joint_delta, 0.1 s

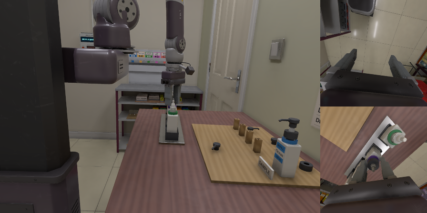R joints 48 13 51 111 -2 5 -92, 231 -377 129, 0 0 -100, -73 68 0, 40. L joints 9 30 -1 111 0 39 -9, 442 246 273, 0 0 -100, 0 100 0, 94. Torso joints 842. Base. Camera -554 -312 310, 97 -2 -25, -1 -100 4

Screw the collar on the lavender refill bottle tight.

R500503492506502499271500 L500498499501500502500500 T499 B500500500
